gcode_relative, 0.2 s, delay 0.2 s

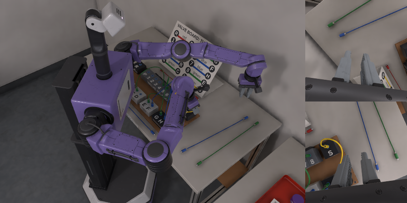R 454 49 1044, 31 21 -93, 55 -83 0, 23. L 686 192 1044, -1 4 -100, -99 -13 0, 23. Base. Camera 437 -782 2045, -14 64 -76, 98 20 -2

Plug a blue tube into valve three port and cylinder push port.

T2 G91 G1 X0.8 Y0.5 Z0.5
M100 (base) 14.0 -0.1 -1.1
